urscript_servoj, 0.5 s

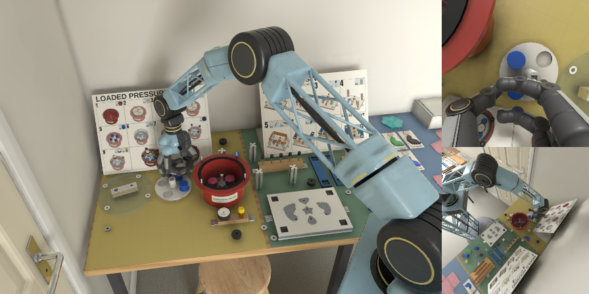R joints 22 62 9 71 -5 51 -69, 841 -210 36, -4 10 -99, 58 81 6, 49, tips 0 -39 176, 30 -20 143, 0 34 178, -30 -20 143. Torso joints 560. Camera 137 536 974, 43 -64 -64, -85 -53 -4
servoj([0.3818, 1.0905, 0.1628, 1.2406, -0.0817, 0.8878, -1.2022])
rq_move(172)
set_thumb([0.000, -0.039, 0.176])
set_index([0.030, -0.020, 0.143])
set_middle([0.000, 0.034, 0.178])
set_ring([-0.030, -0.020, 0.143])
set_torso([0.560])

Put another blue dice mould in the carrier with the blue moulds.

servoj([0.3835, 1.0527, 0.1660, 1.2566, -0.0799, 0.9086, -1.1994])
rq_move(181)
set_thumb([0.000, -0.035, 0.176])
set_middle([0.000, 0.033, 0.178])
set_ring([-0.030, -0.021, 0.143])
